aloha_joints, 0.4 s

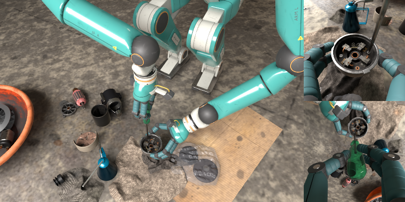R joints 117 27 -92 90 70 -75 89, 485 62 267, 0 -3 -100, 99 10 0, 13, tips 0 -15 145, 12 12 145, -12 18 146. L joints 50 37 -54 72 -110 -15 -130, 498 82 81, 65 -58 -49, -68 -74 -2, 72, tips 0 46 145, 12 -43 146, -12 -43 146. Torso joints 19. Camera 828 325 846, -51 -36 -78, -54 84 -4
[0.868, 0.649, -0.936, 1.265, -1.920, -0.261, -2.262, 0.57, 0.000, 0.046, 0.145, 0.012, -0.043, 0.146, -0.012, -0.043, 0.146, 2.045, 0.464, -1.603, 1.572, 1.222, -1.317, 1.551, 0.10, 0.000, -0.015, 0.145, 0.012, 0.012, 0.145, -0.012, 0.018, 0.146, 0.019]

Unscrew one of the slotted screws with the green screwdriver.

[1.017, 0.737, -1.164, 1.231, -2.021, -0.323, -2.020, 0.46, 0.000, 0.012, 0.138, 0.012, -0.014, 0.142, -0.012, -0.015, 0.141, 2.114, 0.471, -1.701, 1.599, 1.261, -1.228, 0.751, 0.00, 0.000, 0.012, 0.131, 0.012, -0.007, 0.136, -0.012, -0.010, 0.132, 0.019]
